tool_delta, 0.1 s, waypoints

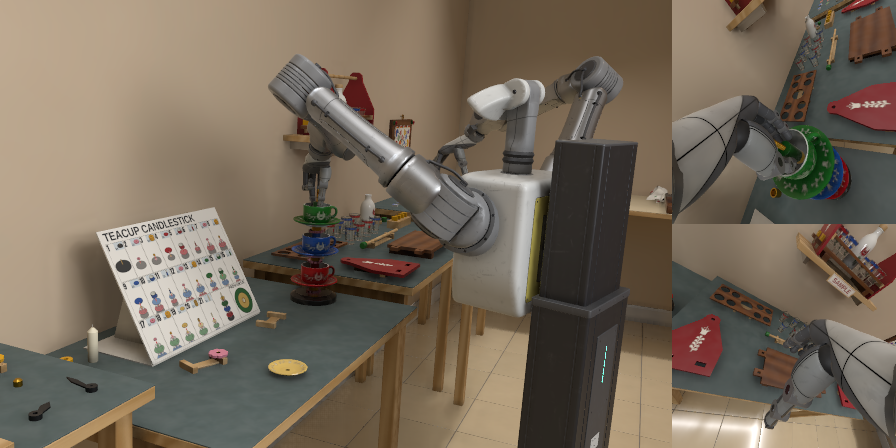R 366 239 2115, 0 100 0, -76 0 65, 104, tips 9 -10 133, 25 112 135, 7 113 135, -11 113 131. L -34 289 1858, 1 100 -1, 27 -1 -96, 28, tips 15 -28 134, 26 -72 135, 7 -73 135, -11 -44 70. Base. Camera 570, 1 19 98, 100 -5 0

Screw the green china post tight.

R500501500500500500500 L499498500501499407499t500500500i500501500m500500500r500500501 B500500500
